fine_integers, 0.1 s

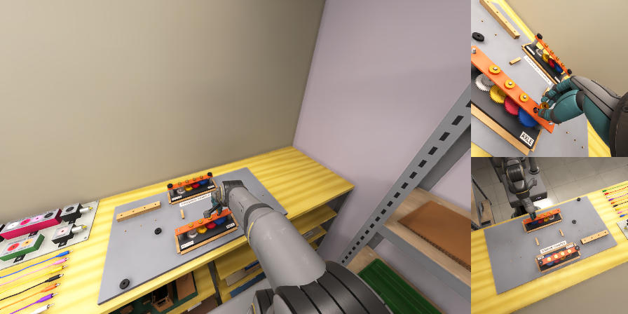R 410 14 116, 0 0 -100, 100 2 0, 11, tips 12 27 105, 21 50 106, 6 50 105. Base. Camera 19 122 625, 76 -35 -55, -42 -91 0
41041,1403,11615,21980,22417,39,1083,1234,2686,10451,2056,5032,10588,577,5026,10518,0,0,0

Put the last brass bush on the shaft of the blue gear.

40920,1470,11487,21986,22456,6,0,1348,3465,10257,1940,4588,10438,561,4810,10408,3,2,1
